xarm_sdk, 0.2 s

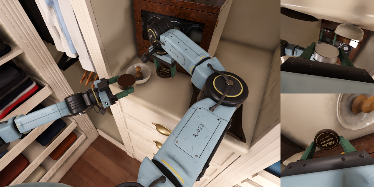R 520 -457 65, 9 -15 -98, 83 56 -1, 77. L 462 -278 87, 24 -97 0, 97 24 0, 75. Camera -2 -275 569, 64 -7 -77, -20 -98 -7
right.set_servo_cartesian([519.8, -457.0, 65.2, -179.3, 10.0, 124.0])
right.set_gripper_position(599)
left.set_servo_cartesian([462.4, -277.6, 87.1, 120.5, 89.7, 44.7])
left.set_gripper_position(578)

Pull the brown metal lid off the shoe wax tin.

right.set_servo_cartesian([522.4, -468.4, 37.2, -179.3, 10.0, 121.0])
right.set_gripper_position(524)
left.set_servo_cartesian([462.4, -277.6, 87.0, 117.6, 89.7, 41.8])
left.set_gripper_position(504)
